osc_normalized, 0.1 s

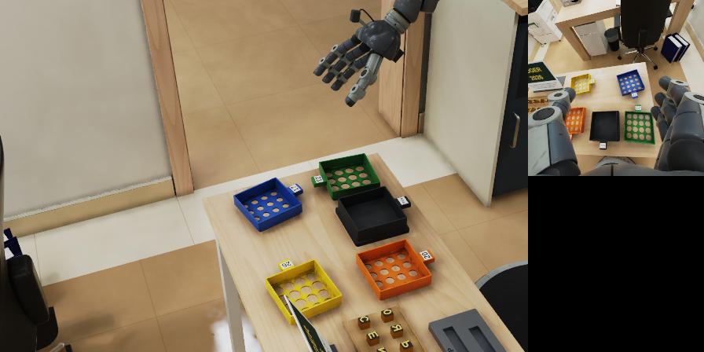R 651 -13 336, 69 34 -63, 25 -94 -23, 140, tips 0 -83 176, 30 80 178, 0 80 178, -30 80 178. Base. Camera 766 1529 1340, 4 -77 -63, -100 0 -7

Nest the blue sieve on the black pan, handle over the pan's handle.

[0.081, 0.008, -0.119, -0.058, 0.044, 0.034, -0.78, 0.000, 0.017, 0.007, 0.000, -0.011, 0.009, 0.000, -0.011, 0.009, 0.000, -0.011, 0.009, 0.000, 0.000, 0.000]
